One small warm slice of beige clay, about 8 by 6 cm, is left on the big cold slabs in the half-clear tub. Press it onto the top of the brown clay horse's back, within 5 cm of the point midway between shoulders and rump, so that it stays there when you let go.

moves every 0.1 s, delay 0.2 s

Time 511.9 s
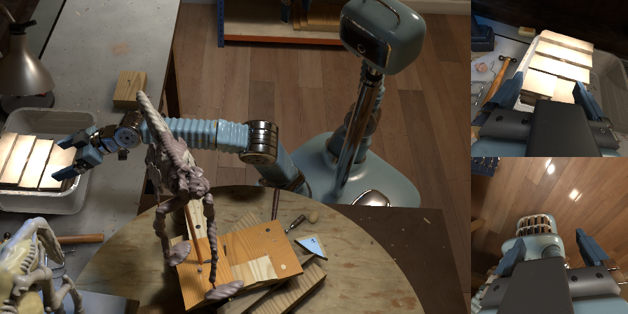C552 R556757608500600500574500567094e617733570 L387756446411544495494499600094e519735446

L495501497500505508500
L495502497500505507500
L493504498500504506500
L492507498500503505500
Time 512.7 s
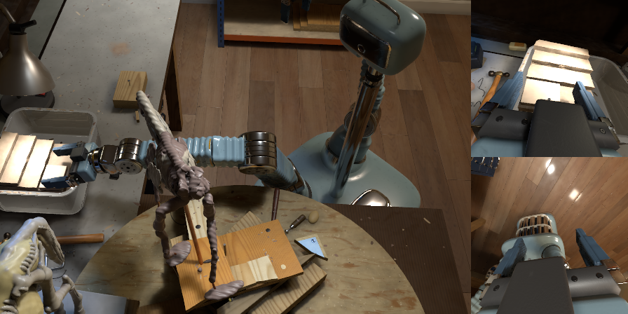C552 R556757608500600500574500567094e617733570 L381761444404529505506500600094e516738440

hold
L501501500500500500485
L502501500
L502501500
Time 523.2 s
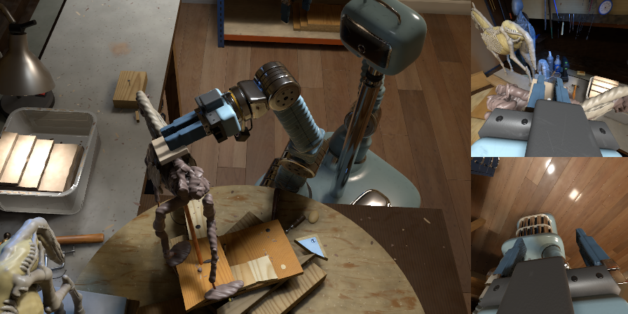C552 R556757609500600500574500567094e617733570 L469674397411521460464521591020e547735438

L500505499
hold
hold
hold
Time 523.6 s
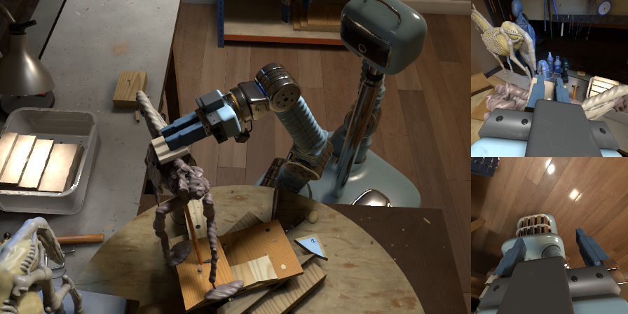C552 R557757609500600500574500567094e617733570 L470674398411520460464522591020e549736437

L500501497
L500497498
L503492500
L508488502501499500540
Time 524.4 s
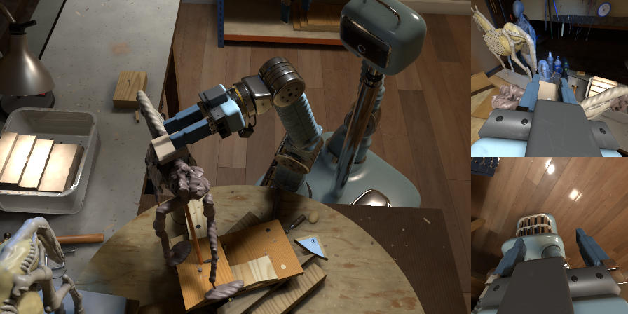C552 R556757609500600500574500567094e617733570 L473671399411521460464521591051e545734442

L537499515
L538500516
L536500516
L531501514
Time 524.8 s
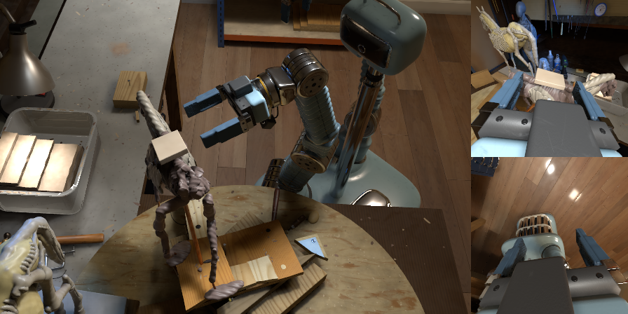C552 R556757609500600500574500567094e617733570 L487670405411521459464521591094e558735442

L519500509
Le502501498
hold
hold
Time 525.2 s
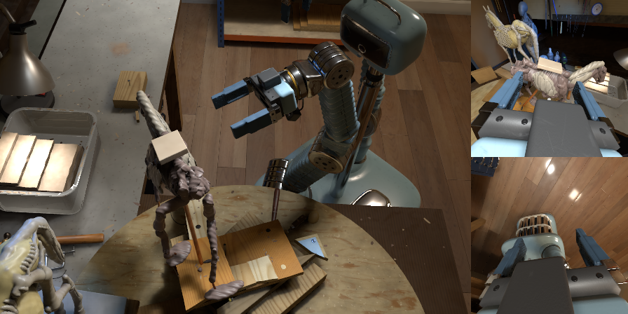C552 R557757609500600500574500567094e617733570 L497671410411521460464521591094e564736443

hold
hold
hold
hold
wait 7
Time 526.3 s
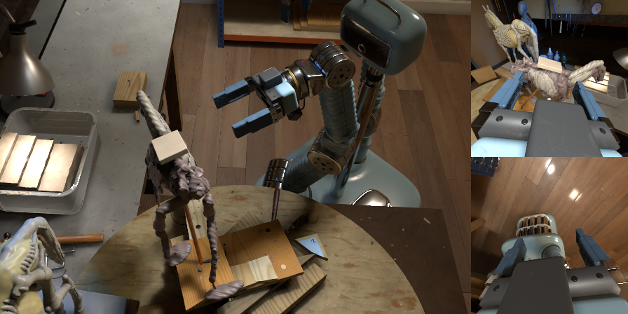C552 R556757609500600500574500567094e617733570 L497671410411521460464521591094e564736442

hold
hold
hold
hold
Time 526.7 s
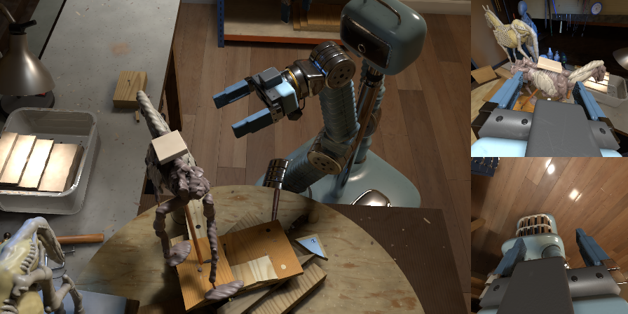C552 R556757609500600500574500567094e617733570 L497671410411521460464521591094e564736442

done
